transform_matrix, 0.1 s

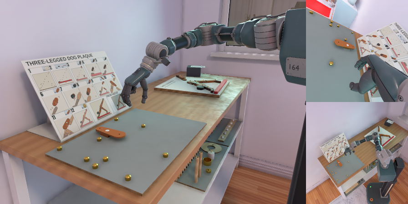R 479 -409 84, 0 -1 -100, 99 12 0, 48, tips 15 15 124, 23 78 125, 6 78 125, -10 40 66, -22 39 60. Base. Camera 752 443 368, -36 -88 -31, -93 38 0
matrix: -0.122 0.992 -0.001 0.479 0.992 0.122 -0.013 -0.409 -0.013 -0.003 -1.000 0.084; gripper: 0.048; thumb: 0.015 0.015 0.124; index: 0.023 0.078 0.125; middle: 0.006 0.078 0.125; ring: -0.010 0.040 0.066; little: -0.022 0.039 0.060
base: 0.000 0.000 0.000

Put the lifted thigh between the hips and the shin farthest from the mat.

matrix: -0.292 0.956 0.003 0.532 0.956 0.292 -0.012 -0.369 -0.013 -0.001 -1.000 0.084; gripper: 0.049; index: 0.023 0.079 0.125; middle: 0.006 0.079 0.126; little: -0.021 0.039 0.060
